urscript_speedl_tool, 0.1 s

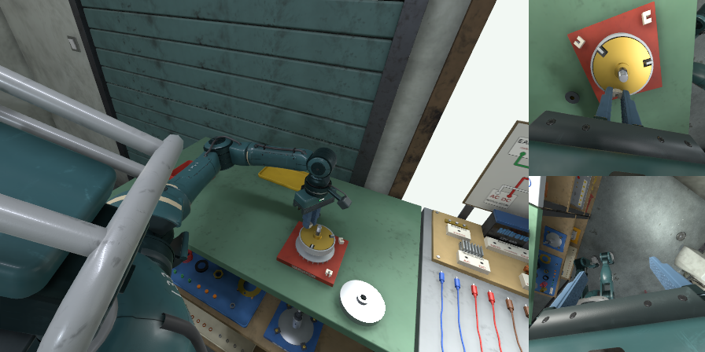R 208 312 -127, 0 100 0, 17 0 -98, 110. L 158 537 525, 0 100 0, -86 0 -52, 16. Base. Camera 633, 3 58 81, 100 -4 0

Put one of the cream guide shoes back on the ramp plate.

speedl(in_tool([0.000, 0.000, 0.000, 0.00, 0.00, 0.00]), a=5) # right
rq_move(0) # right
speedl(in_tool([-0.003, 0.000, 0.012, 0.00, 0.00, 0.00]), a=5) # left
rq_move(254) # left
set_base([0.000, 0.000, 0.00])
